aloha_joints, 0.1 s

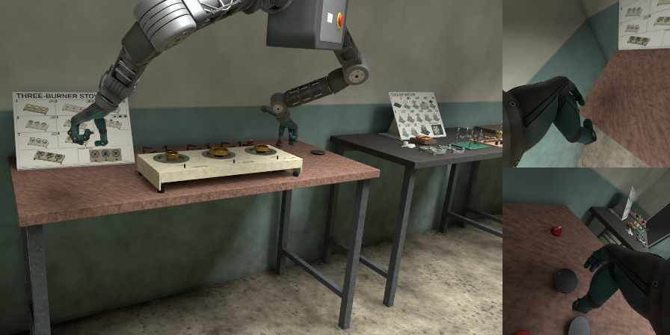R joints -35 41 2 101 4 -83 122, 221 -549 57, 0 1 -100, -27 -96 0, 72, tips 15 3 125, 24 90 125, 6 90 126, -10 40 66. L joints 28 70 -62 107 21 -53 82, 485 398 177, 0 -1 -100, -92 -39 0, 18, tips 17 -24 106, 17 -71 107, 6 -43 74, -10 -40 66. Torso joints 587. Base. Camera -439 1311 490, 39 -88 -27, -90 -42 6
[0.489, 1.227, -1.084, 1.865, 0.366, -0.923, 1.432, 0.19, 0.017, -0.024, 0.106, 0.017, -0.071, 0.107, 0.006, -0.043, 0.074, -0.010, -0.040, 0.066, -0.606, 0.720, 0.030, 1.768, 0.075, -1.444, 2.136, 0.75, 0.015, 0.003, 0.125, 0.024, 0.090, 0.125, 0.006, 0.090, 0.126, -0.010, 0.040, 0.066, 0.587, 0.000, 0.000, 0.000]

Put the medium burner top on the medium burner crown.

[0.488, 1.228, -1.084, 1.866, 0.365, -0.924, 1.432, 0.19, 0.017, -0.024, 0.106, 0.017, -0.071, 0.107, 0.006, -0.043, 0.074, -0.010, -0.040, 0.066, -0.518, 0.704, -0.011, 1.672, 0.056, -1.416, 2.120, 0.75, 0.015, 0.003, 0.124, 0.024, 0.091, 0.125, 0.006, 0.091, 0.126, -0.010, 0.040, 0.066, 0.587, 0.000, 0.000, 0.000]
